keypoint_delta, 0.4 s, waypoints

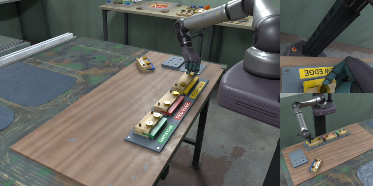R 266 543 1150, 0 100 1, 38 1 -93, 7, tips 8 31 123, 17 62 125, 6 45 63, -10 43 56, -22 42 51. Base. Camera 602, 1 50 87, 100 -1 0

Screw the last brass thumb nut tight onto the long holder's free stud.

R500500500502500494496500506t521542477i508460476m500500500r500500500l500500500 B500500500
